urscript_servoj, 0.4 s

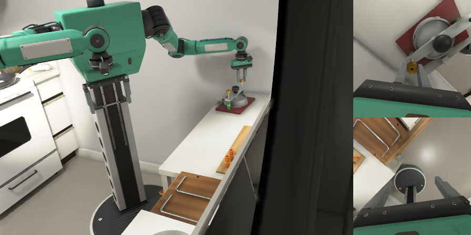R joints 98 39 -92 118 -83 90 -101, 485 -125 370, 0 0 -100, 0 -100 0, 110. L joints -53 32 66 99 59 -93 -64, 71 746 129, 0 0 -100, -36 -93 0, 25. Torso joints 795. Base. Camera 1375 -326 724, -81 39 -43, 48 87 -11
servoj([1.7039, 0.6789, -1.6022, 2.0555, -1.4547, 1.5686, -1.7663]) # right
rq_move(0) # right
servoj([-0.9191, 0.5552, 1.1580, 1.7264, 1.0283, -1.6209, -1.1238]) # left
rq_move(197) # left
set_torso([0.795])
set_base([0.000, 0.000, 0.0000])

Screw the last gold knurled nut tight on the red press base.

servoj([-0.9200, 0.5550, 1.1574, 1.7262, 1.0286, -1.6213, -1.1251]) # left
rq_move(162) # left
set_base([0.000, 0.000, 0.0003])
